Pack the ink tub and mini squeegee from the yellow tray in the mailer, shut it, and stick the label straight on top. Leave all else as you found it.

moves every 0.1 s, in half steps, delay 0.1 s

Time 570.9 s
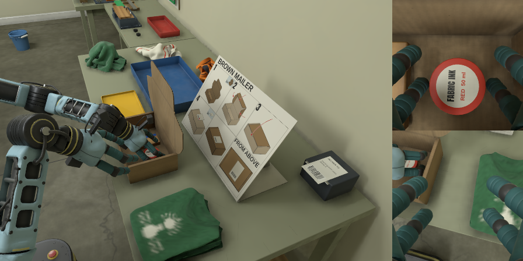C540 R459627375555571545563500423054t519465631i519535631m481535631r481465631e416637293 L469672426555580525541500409067t519542631i519459631m481461631r481540632e373641451

L496472500
L496446502
L498416502
L496396502
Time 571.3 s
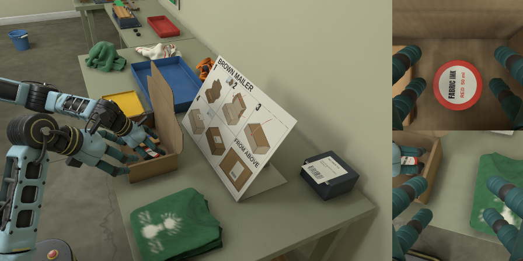C540 R459627375555571545563500423054t519465631i519535631m481535631r481465631e416637293 L469667427555580525541500409067t519542631i519459631m481458631r481542631e374639451

L492388504e520450505
R497482520500502500500 L481400517500504500500e509462521
R497452552500506502500 L466422538500508500500e493478547
R495426584498510502500e568442600 L448450563502514498500
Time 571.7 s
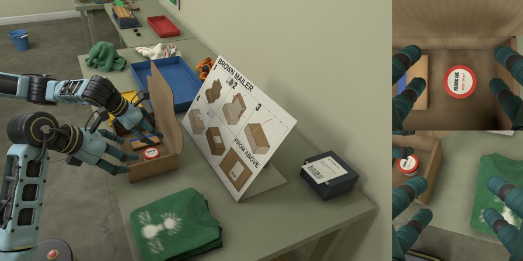C540 R459626376555571545563501422054t519465631i519535631m481535631r481465631e417637294 L468649428556580524540500408067t519542631i519459631m481458631r481542631e376633453

R494412603498514500500e569414608 L431476584502518498500
R497414606498516500500e555406609 L420492595502520498500
R503420606500514500500e539414612 L416498597500520498500
R511434610500514500500 L414500596500520498500
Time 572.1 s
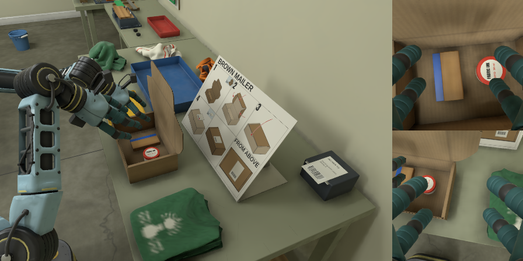C540 R459612393557572539556500417054t519465631i519535631m481535631r481465631e428625312 L456644442559578518530500404067t519542631i519459631m481458631r481542631e369635467

R519450615500514500500 L416502597502522498500
R530464622500514500500 L416502599502522498500
R536476626500514498500 L416502599502522498500
R538484626502514498500 L429502579502518498500e403498556
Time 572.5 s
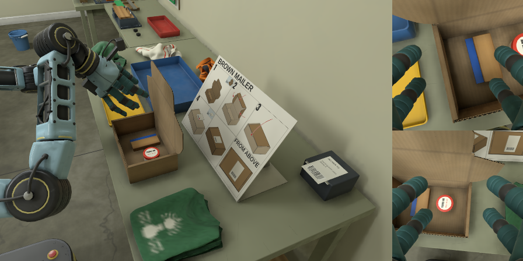C540 R463604413559574533549500413054t519465631i519535631m481535631r481465631e430613333 L442644458563577511517500401067t519542631i519458631m481458631r481542631e352640482

R540486626502516498500 L457500547
R534490602502512498500 L481500519
R522496559
hold
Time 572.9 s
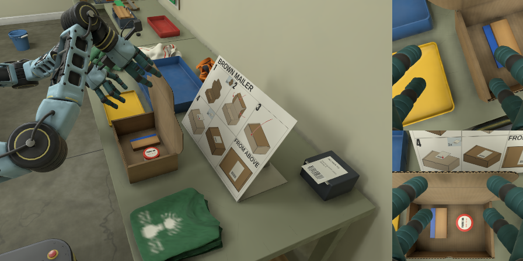C540 R470601434561574527541499409054t519465631i519535631m481535631r481465631e425603354 L435644467565576507511500401067t519542631i519458631m481458631r481542631e339640490

R502500502
hold
hold
L498500498
